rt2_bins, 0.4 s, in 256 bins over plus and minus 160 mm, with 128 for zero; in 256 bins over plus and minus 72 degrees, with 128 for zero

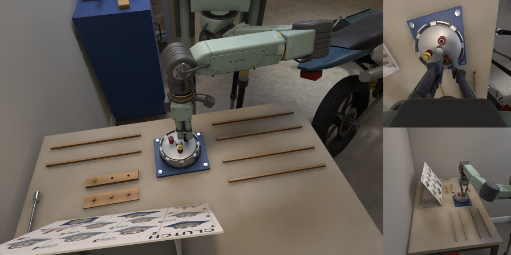R 613 -98 101, 0 0 -100, -100 -1 0, 17. Base. Camera 1059 -29 661, -63 -7 -77, -7 100 -4

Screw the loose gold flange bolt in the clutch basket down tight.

0 128 129 127 128 128 134 254 128 128 128
